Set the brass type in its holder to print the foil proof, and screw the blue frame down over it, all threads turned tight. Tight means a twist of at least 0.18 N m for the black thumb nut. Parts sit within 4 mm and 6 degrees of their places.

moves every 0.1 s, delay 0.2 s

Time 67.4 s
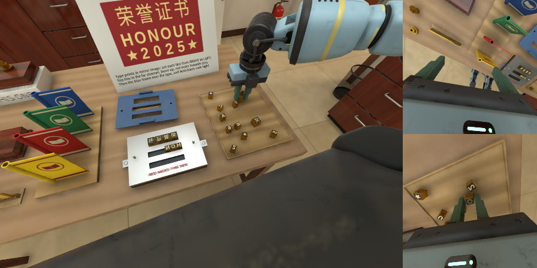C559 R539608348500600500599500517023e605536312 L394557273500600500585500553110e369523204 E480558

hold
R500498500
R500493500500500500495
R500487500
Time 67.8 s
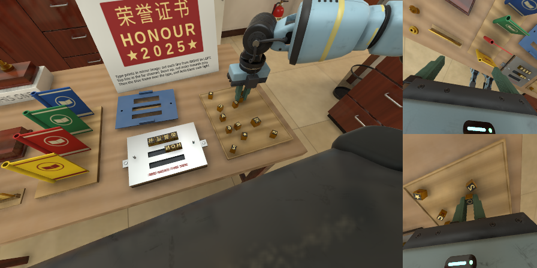C559 R539607348500600500599500517015e605536312 L394557273500600500585500553110e369523204 E480558

R501483499
R503484498e503491497
R508490496
R512498494
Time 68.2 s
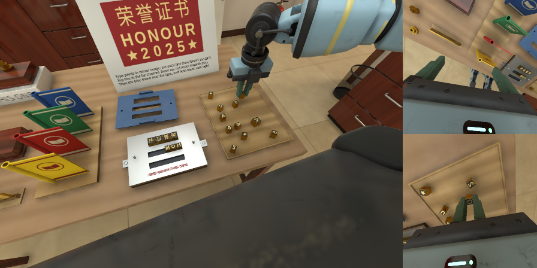C559 R540601348500600500599500517015e606533311 L394557273500600500585500553110e369523204 E480558

R510508495
R505515497
R502516499
R501513500
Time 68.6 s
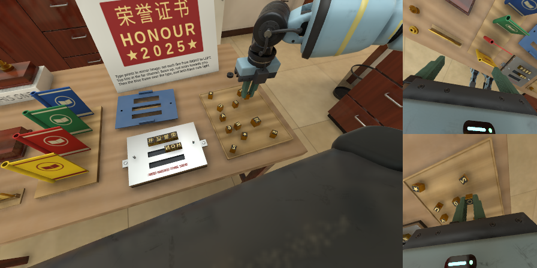C559 R544604345500600500599500517015e610534309 L394556273500600500585500553110e369523204 E480558

R500508500
R500504500
hold
hold
